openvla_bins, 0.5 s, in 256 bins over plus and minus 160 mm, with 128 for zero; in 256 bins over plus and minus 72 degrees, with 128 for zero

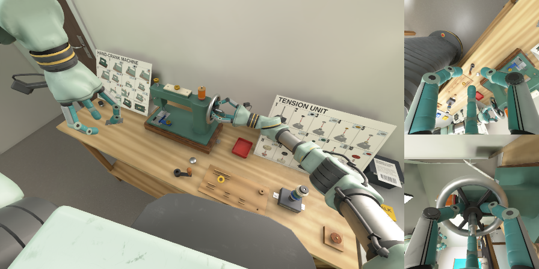R 59 -111 706, -90 -33 29, -21 90 38, 33, tips 0 -23 145, 21 14 146, -21 14 146. L -259 -35 410, 0 64 77, -69 -55 46, 40, tips 0 28 146, 24 -14 147, -24 -14 146. Base. Head 16 51. Camera 693, 0 -63 -78

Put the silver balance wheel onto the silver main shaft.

128 128 128 128 128 127 76 128 123 128 133 132 129 123 131 129 128 128 128 128 128 128 71 128 128 128 128 128 128 128 128 128 128 128 128 128 128
